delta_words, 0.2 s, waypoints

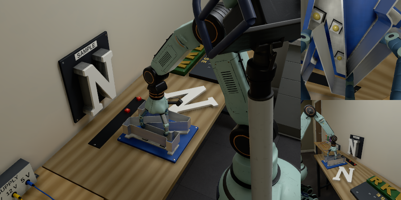R -17 869 984, -2 100 -2, -51 -3 -86, 112, tips 0 -74 144, 52 26 147, -52 26 147. Base. Camera 1798, -3 60 80, 100 5 0

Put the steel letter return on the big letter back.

R right 1 down 11 near 1 tipaway 0 close 15t500527502i489480498m510480498 B500500500
